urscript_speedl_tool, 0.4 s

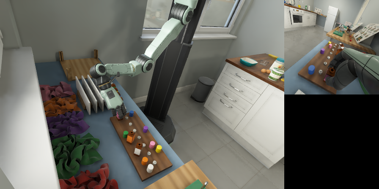R -18 637 673, 27 95 12, 51 -4 -86, 25, tips 20 33 148, 30 77 150, 8 77 149, -13 48 76. Base. Camera 709, 10 58 81, 99 -17 0

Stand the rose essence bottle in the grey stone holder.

speedl(in_tool([0.048, -0.037, -0.117, -0.11, -0.02, 0.34]), a=5)
rq_move(233)
set_thumb([0.000, 0.000, 0.000])
set_index([0.002, -0.005, -0.001])
set_middle([0.000, -0.003, 0.000])
set_ring([0.000, 0.003, -0.011])
set_base([0.000, 0.000, 0.000])
